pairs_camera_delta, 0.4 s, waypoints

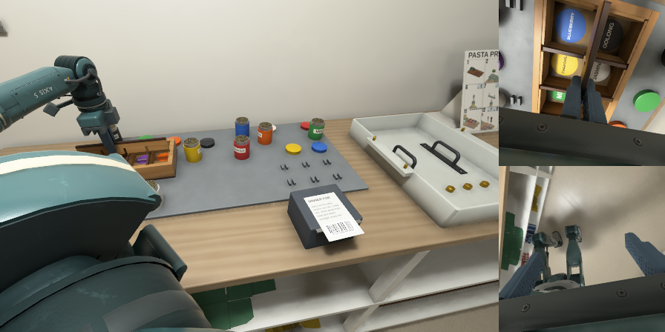R 453 56 14, 0 78 63, 71 44 -55, 110. L -389 -53 639, 0 77 63, -20 -62 76, 5. Base. Head 45 39. Camera 453, 0 -78 -63

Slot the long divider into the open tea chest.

L: position x=+1 y=+28 z=+23 rotation rx=-0.4 ry=+1.2 rz=+0.5 grip=-5 | base forward=+0 left=+0 turn_left=+0.0
